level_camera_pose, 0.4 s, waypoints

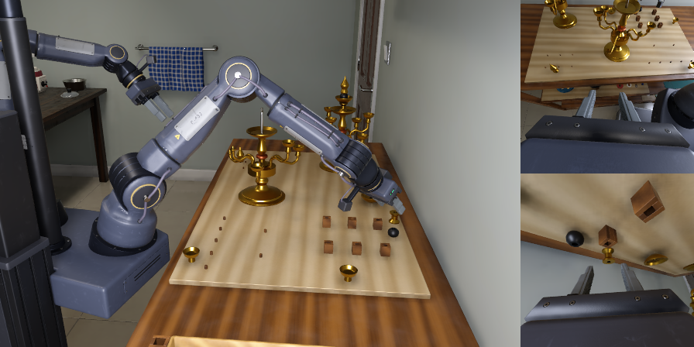R 336 511 1099, 57 71 42, -59 0 81, 51. L -288 352 1402, 66 73 -17, -25 0 -97, 42. Base. Camera 581, 0 36 93, 100 0 0
R584628525557571542441500581051 L428588600566573483475500403042 B500500500

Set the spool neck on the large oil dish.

R590635530557571542441500581051
